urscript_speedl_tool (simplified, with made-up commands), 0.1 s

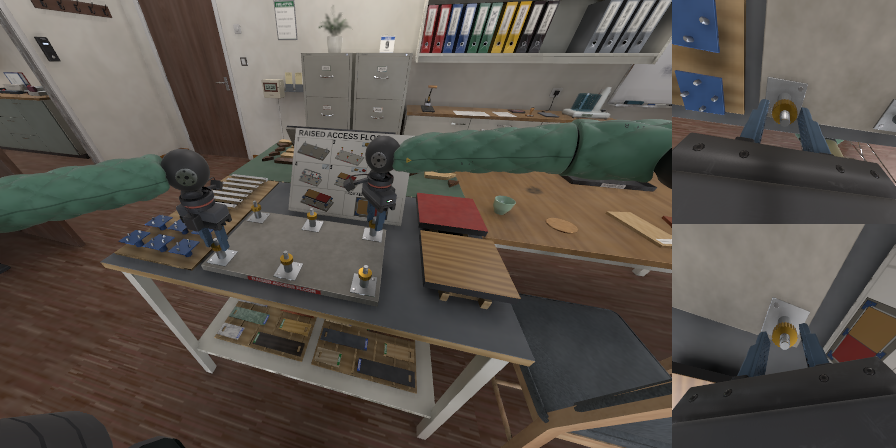R 118 403 548, 0 100 0, -36 0 93, 40. L -320 403 451, 0 100 -1, 96 0 -29, 40. Base. Camera 454, 0 60 80, 100 0 0

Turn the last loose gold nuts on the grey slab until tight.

right: speedl(in_tool([-0.006, -0.001, 0.003, 0.00, 0.01, -2.09]), a=5)
right: rq_move(161)
left: speedl(in_tool([0.004, 0.002, 0.003, -0.02, -0.01, -2.10]), a=5)
left: rq_move(151)
set_base([0.000, 0.000, 0.00])
